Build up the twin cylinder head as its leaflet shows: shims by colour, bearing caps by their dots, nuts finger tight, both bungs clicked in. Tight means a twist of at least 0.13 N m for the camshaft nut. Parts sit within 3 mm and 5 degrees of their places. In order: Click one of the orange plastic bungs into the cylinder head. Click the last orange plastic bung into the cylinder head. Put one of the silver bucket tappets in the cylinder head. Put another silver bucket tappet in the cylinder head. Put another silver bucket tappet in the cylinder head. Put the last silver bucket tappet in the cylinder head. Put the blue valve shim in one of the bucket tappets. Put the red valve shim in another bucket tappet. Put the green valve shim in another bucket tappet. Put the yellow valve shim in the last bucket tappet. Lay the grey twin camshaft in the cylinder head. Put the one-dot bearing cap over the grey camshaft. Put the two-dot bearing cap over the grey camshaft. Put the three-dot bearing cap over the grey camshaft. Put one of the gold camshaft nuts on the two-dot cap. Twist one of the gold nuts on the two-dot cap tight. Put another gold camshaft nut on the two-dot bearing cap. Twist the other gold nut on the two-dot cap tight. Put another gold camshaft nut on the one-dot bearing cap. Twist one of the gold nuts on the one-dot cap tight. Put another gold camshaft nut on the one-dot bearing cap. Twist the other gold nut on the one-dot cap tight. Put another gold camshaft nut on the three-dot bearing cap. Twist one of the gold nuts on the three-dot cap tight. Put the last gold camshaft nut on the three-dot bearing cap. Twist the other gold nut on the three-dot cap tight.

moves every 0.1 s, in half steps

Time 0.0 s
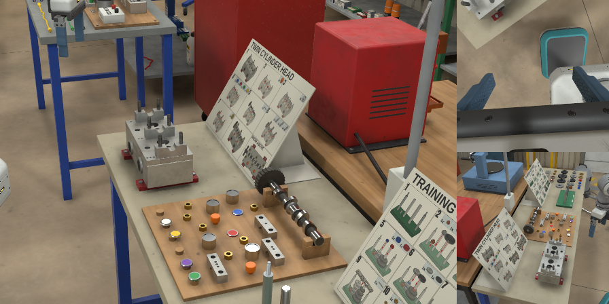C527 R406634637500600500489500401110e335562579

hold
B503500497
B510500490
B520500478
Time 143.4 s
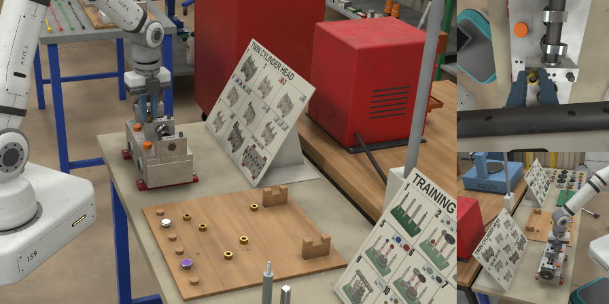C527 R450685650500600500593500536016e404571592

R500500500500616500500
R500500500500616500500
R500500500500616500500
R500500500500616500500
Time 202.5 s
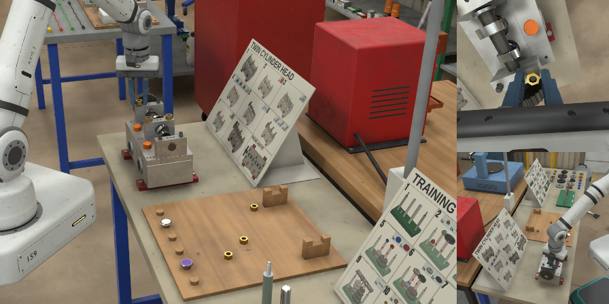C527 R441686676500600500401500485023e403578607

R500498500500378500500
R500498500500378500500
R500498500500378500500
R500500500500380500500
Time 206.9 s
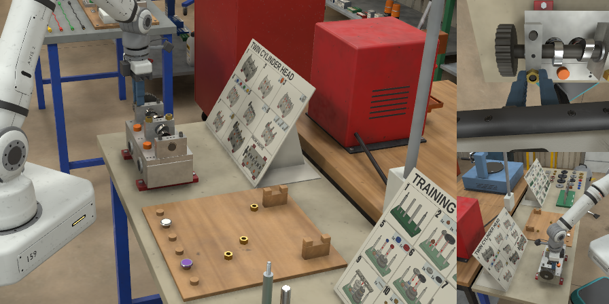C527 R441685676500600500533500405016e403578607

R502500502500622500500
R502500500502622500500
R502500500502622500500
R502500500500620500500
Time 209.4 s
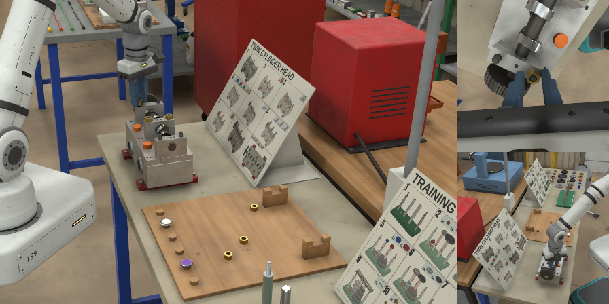C527 R441686676500600500448500414023e403578607

R500498500500378500500
R500498500500378500500
R500500500500378500500
R500500500500380500500
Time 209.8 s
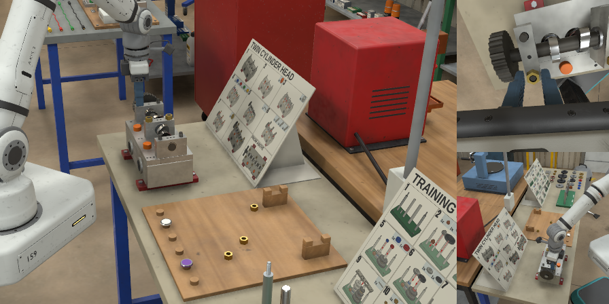C527 R441686676500600500533500406023e403578607

R500500500500380500500
R500500500500378500500
R500500500500378500500
R500500500500380500500
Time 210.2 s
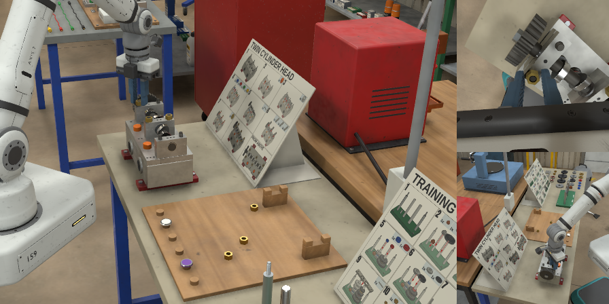C527 R441686676500600500593500465023e403578607

R500500500500380500500
R500500500500378500500
R500498500500378500500
R500498500500380500500
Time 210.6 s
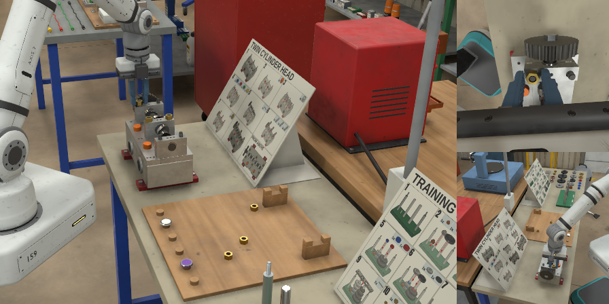C527 R441685676500600500587500549023e403578607

R500500500502380498500
R500500500502378498500
R500500498500378500500
R500500500500380500500
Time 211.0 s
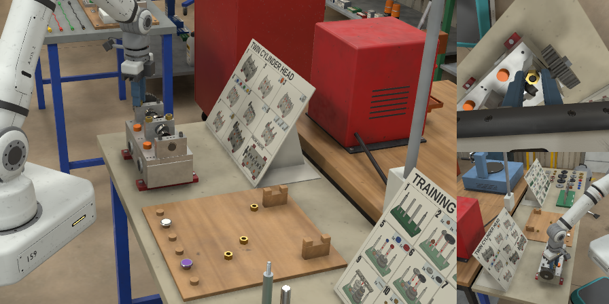C527 R441686676500600500519500598023e403578607

R502500500500388500477
R500500500500426500500
hold
hold
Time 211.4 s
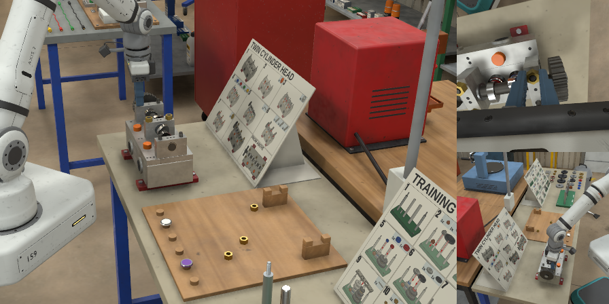C527 R441686676500600500476500597017e404578607

hold
hold
R500498500500508500500
R500498500500548500500
R500498500500592500500
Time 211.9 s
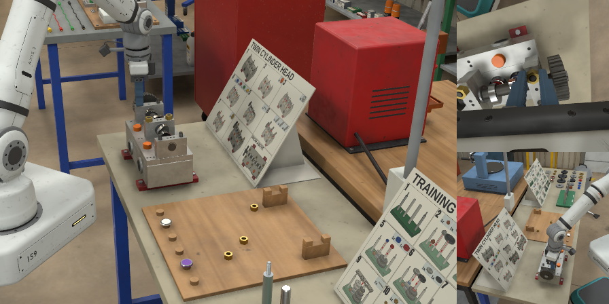C527 R441686676500600500489500599016e403578607

R500500500500616500500
R500500500500620500500
R500500500500622500500
R500500500500622500500
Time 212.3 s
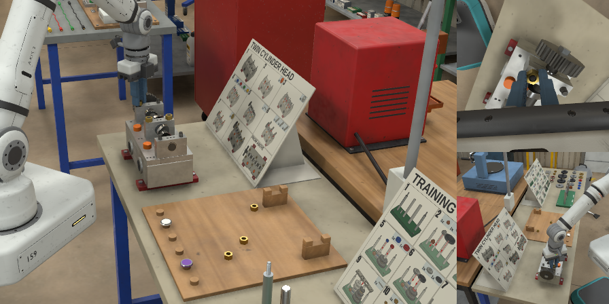C527 R441686676500600500568500574016e403578607

R500500502500620500500
R500500502500620500500
R500500502500622500500
R500500502500622500500
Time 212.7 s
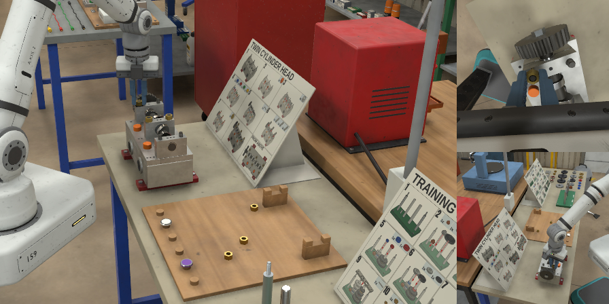C527 R441686676500600500600500496016e403578607

R500500502500622500500
R500500502500620500500
R502500502502620500500
R502500502502622500500
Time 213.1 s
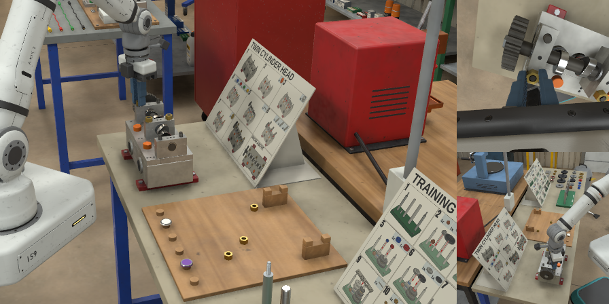C527 R441686676500600500561499421016e403578607

R502500502502622500500
R502498502502622502500
R502498500502622500500
R502498500500622500500
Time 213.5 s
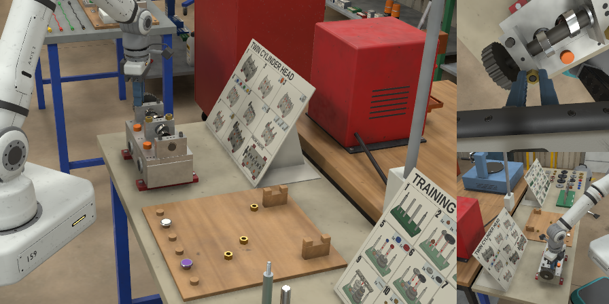C527 R441686676500600500478500402016e403578607

R502498500500620500500
R502498500500620500500
R502498500500622500500
R502498500500622500500
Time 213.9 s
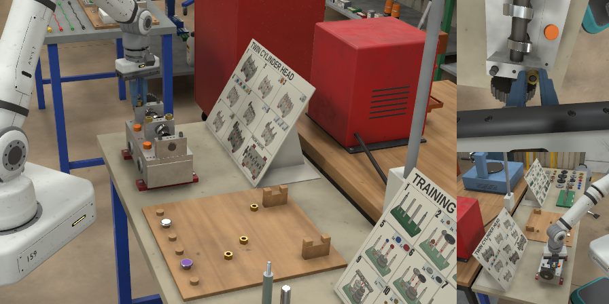C527 R441686676500600500411500454016e403578607

R502498500500620500500
R502498500500612500500
R500498500500574500500
hold
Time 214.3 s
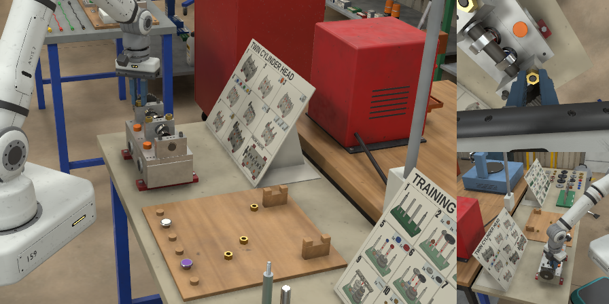C527 R441686676500600500403500526016e403578607

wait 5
R500496500
hold
hold
R500496500500500500510
R500496500500500500507
hold
hold
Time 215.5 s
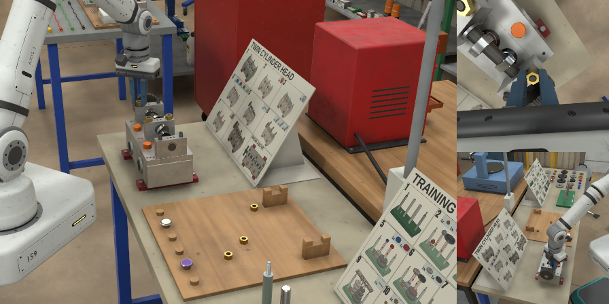C527 R441686676500600500404500527017e403578607

hold
hold
R500502500500474500500
R500502500500426500500
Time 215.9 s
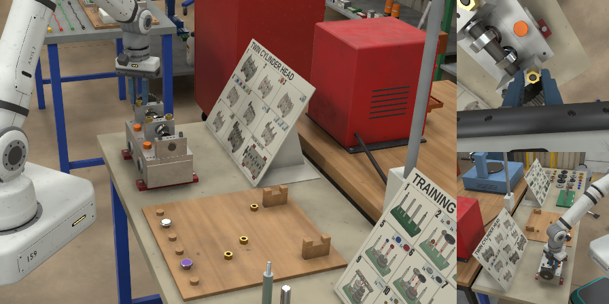C527 R441686676500600500401500514023e403578607

R500500498500390500500
R500500498500378500500
R500500500500376500500
R500500500500376500500
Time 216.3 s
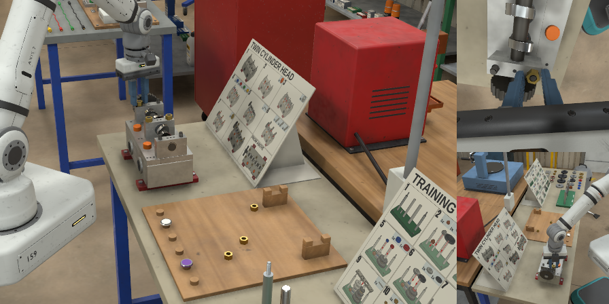C527 R441686676500600500425500433023e403578607

R500500500500374500500
R500498500500374500500
R500498500500376500500
R500500500500376500500
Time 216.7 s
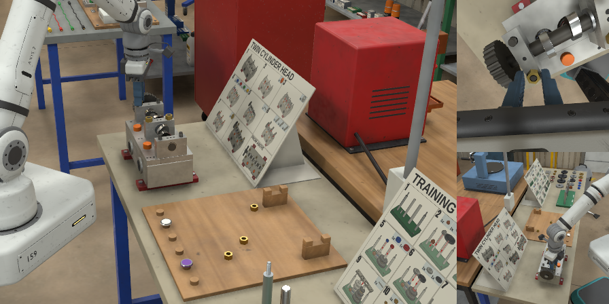C527 R441685676500600500506500400023e403578607

R500500498500376500500
R500500500500376500500
R500500500500376500500
R500500500500374500500
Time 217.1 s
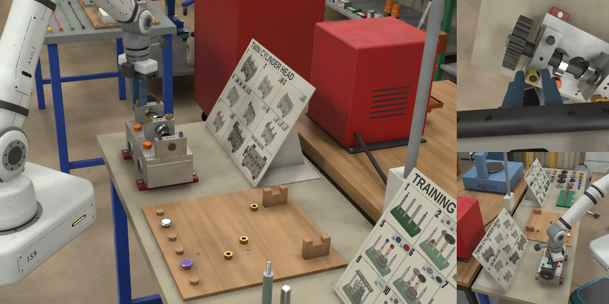C527 R441686676500600500582500442023e403578607

R500500500500402500477
R500500500500450500500
hold
hold
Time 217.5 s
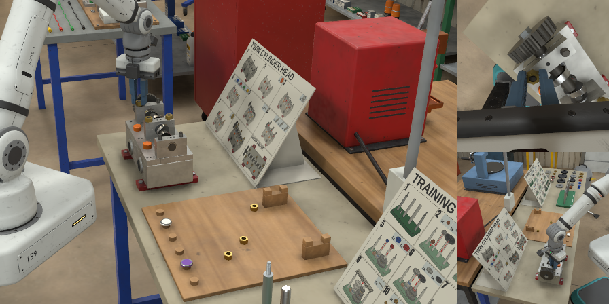C527 R441686676500600500596500473017e403578607

hold
hold
R500498500500526500500
R500498500500570500500
R500500500500604500500
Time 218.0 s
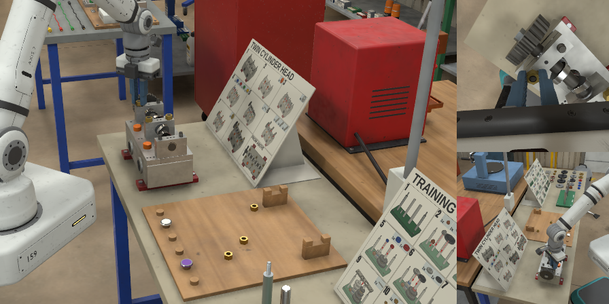C527 R441686676500600500588500452016e403578607

R500500500500616500500
R500500500500620500500
R500500500500620500500
R500500500500618500500
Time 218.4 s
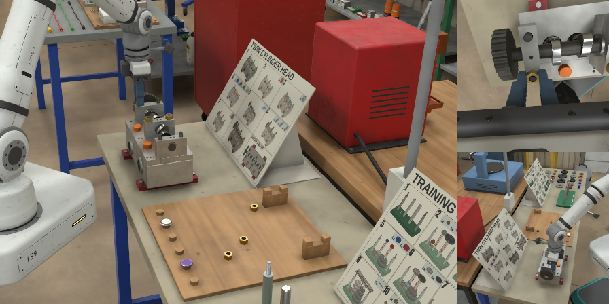C527 R441686676500600500521500402016e403578607

R500500500500618500500
R498500500500618500500
R498500500500620500500
R500500500500620500500
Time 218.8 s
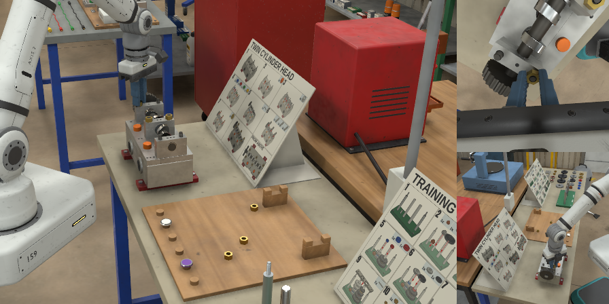C527 R441686676500600500441500420016e403578607

R500500502500618500500
R500500502500614500500
R500500502502606500500
R500500502502580500500
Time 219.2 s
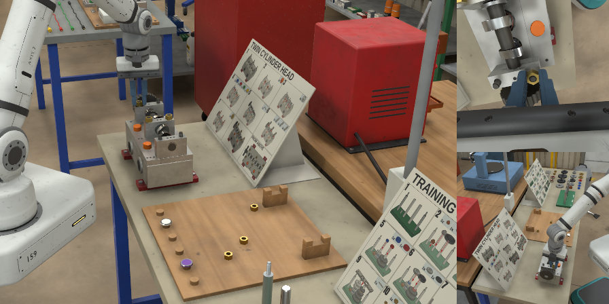C527 R441686676500600500401500488017e403578607

R500500502502540500500
hold
R500500502500504500500
hold
hold
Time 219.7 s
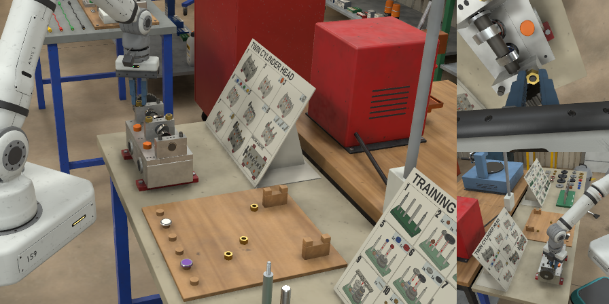C527 R441686676500600500400500505017e403578607

R500500502500502500510
hold
hold
R500500500
hold
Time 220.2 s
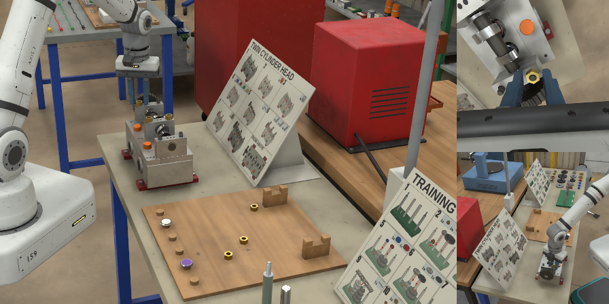C527 R441686676500600500400500505027e403578607

hold
hold
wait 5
R505480493500498500500
R512460482500494500503
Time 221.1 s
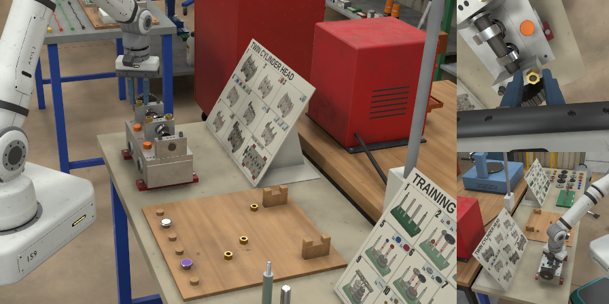C527 R441685676500600500400500505027e403577606

R529456452502488500500
R545468424500480500500
R556482409500476500500
R557492407500474500500
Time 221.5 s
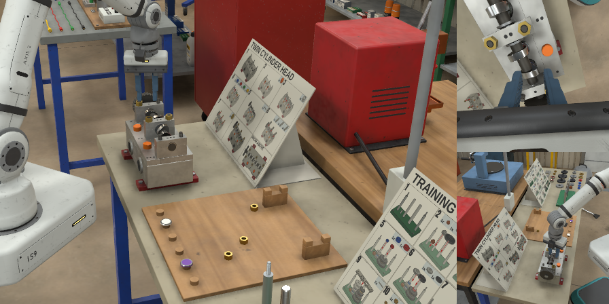C527 R449678662500600501400500492030e403573596

R557500407498472500500
R559504404498470500500
R559508404500468500500
R559510404500468498500
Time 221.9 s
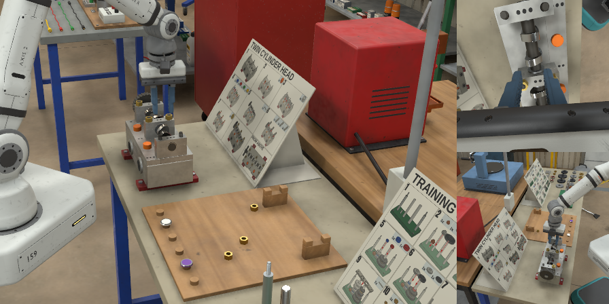C527 R461678642499600501404500471030e406570587

R559512406498466498500
R559516406498466498500
R559518406498466500500
R557520407500466500500
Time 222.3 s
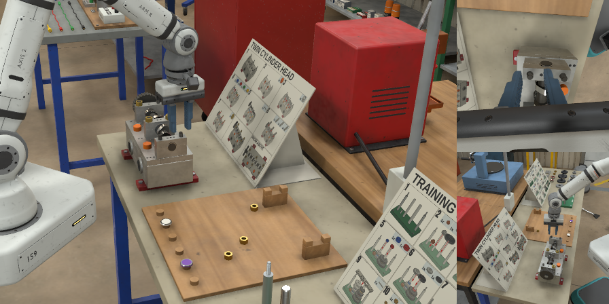C527 R473681622500600500414500449030e410570580

R558522409500466498500
R557524407498466498500
R557524407498464498500
R558526409500466498500
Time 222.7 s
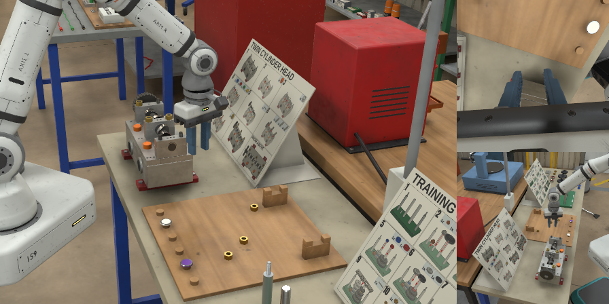C527 R485686603500600500429500429030e417571575

R556530409500466500500
R556532409498468500500
R556536411498468498500
R556538411498468498500
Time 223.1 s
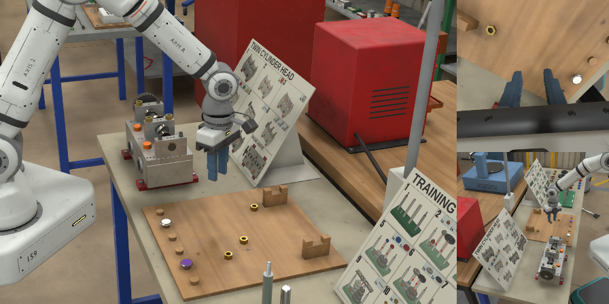C527 R496693584500600501448500415030e427575570

R554542413498470498500
R554548415500472498500
R547558424500474500500
R540566433498478500500
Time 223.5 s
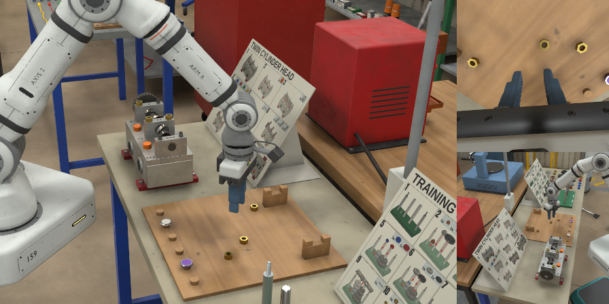C527 R507703566500600501467501406030e439582563

R527564458498484498500
R512552482500492498500
R502528498
hold
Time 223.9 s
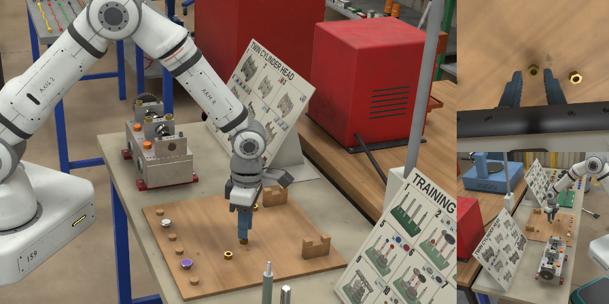C527 R511714561500600500474500403030e446588560

hold
R498500500
R498504500
R498514500
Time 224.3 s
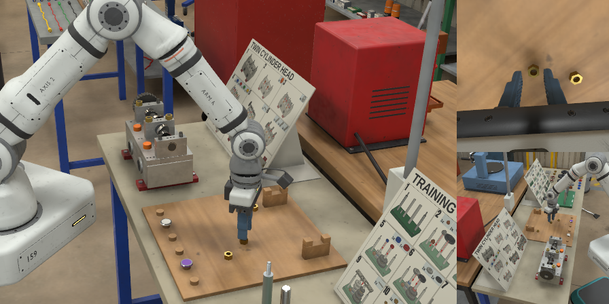C527 R510714561500600500474500403030e446588560

R498526498
R498528498
R500520500
R500510500
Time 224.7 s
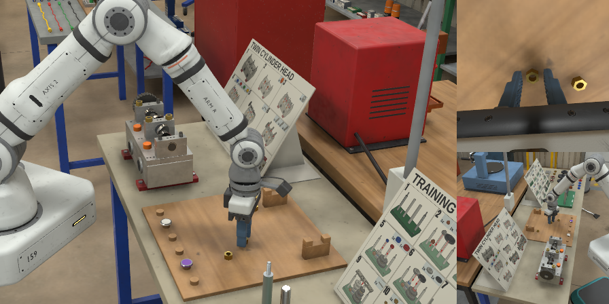C527 R510719560500600500474500403030e449591560

hold
R500500500
R498498500500500500470
hold
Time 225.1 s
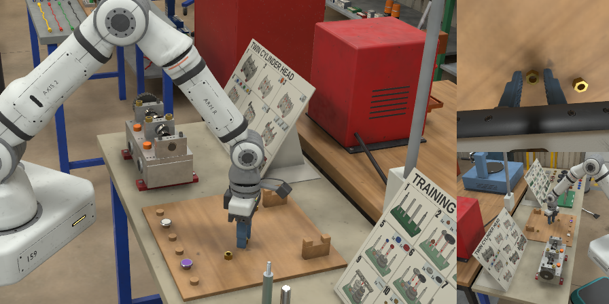C527 R510720561500600500474500403027e449591560

R500500500
hold
hold
hold
R500476500
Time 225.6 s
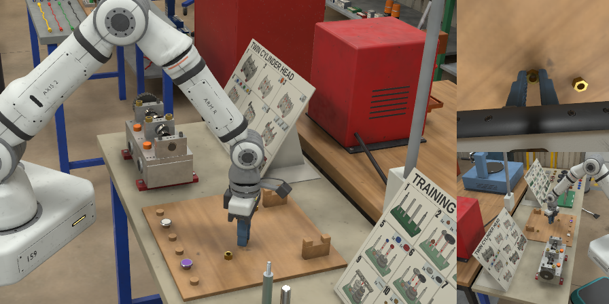C527 R510720560500600500474500403016e449591560

R498452504500498500500
R487436526500478500500
R476436551500456500500
R466440572500436500500
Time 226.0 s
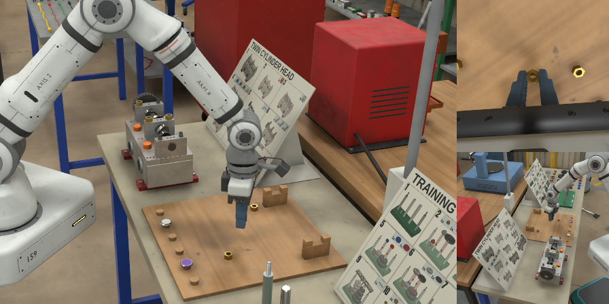C527 R508708566500600500489500401016e442584563

R460442583500422500500
R456448590500412500500
R455450594500408500500
R455454594500404502500
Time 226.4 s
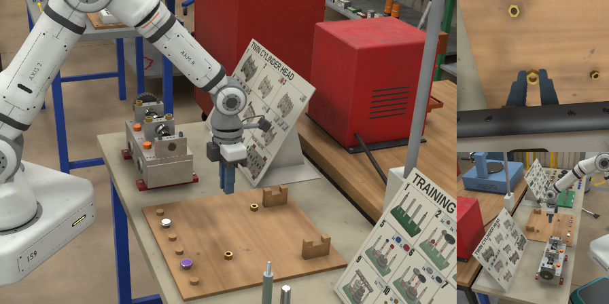C527 R499697584501600500548500412016e430577570

R455456594500400500500
R455460594500398500500
R455462594500398500500
R457464592500398502500
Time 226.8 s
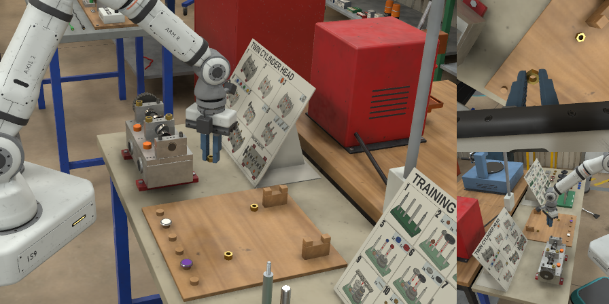C527 R490688604501600500594499467016e421573577

R457466592500398502500
R457468592500396500500
R457470592502396500500
R457472592502398500500
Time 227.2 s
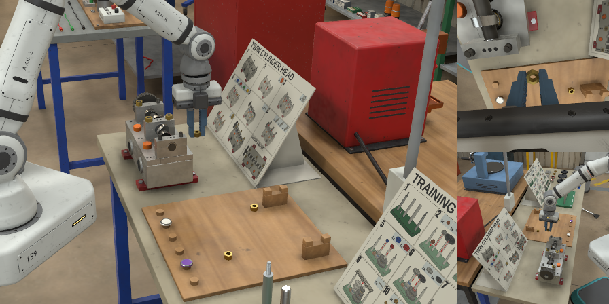C527 R481682623501600500592500540016e415572582

R455472592500398500500
R455474596500398500500
R453476598500398502500
R453480598500398502500
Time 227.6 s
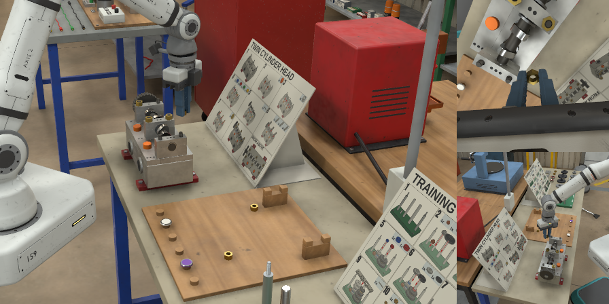C527 R472676643500600499541500591016e411572589

R452484600502400500500
R450490603502404500500
R452496602500408500500
R452508600500412500500
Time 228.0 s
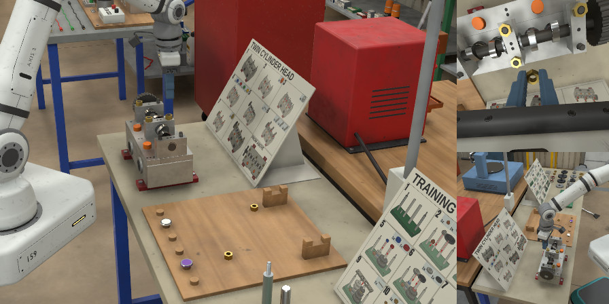C527 R462674664501600499472501596016e409576599

R455516594502420502500
R464524573502440502500
R478528549502460500500
R489520525502478500500
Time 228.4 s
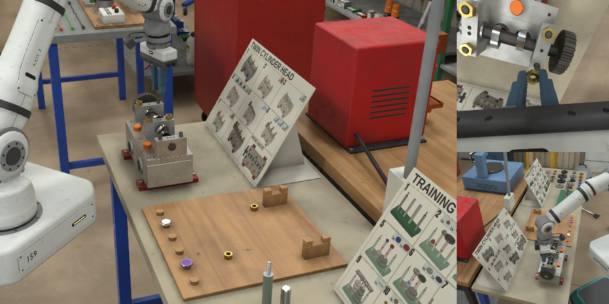C527 R454678680500600500433500574016e409581609

R495508509500492500500
hold
hold
R500514496500498500500
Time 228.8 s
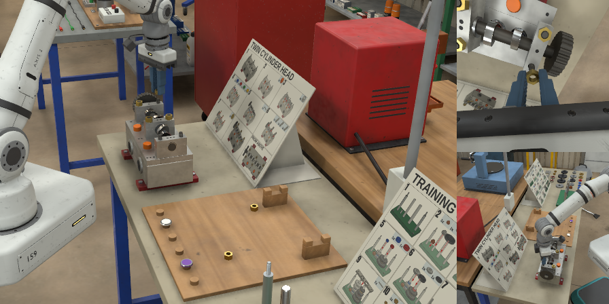C527 R453679681500600500430500571016e409581610

R500528496500496500500
R500530498
R500524498
R500514498
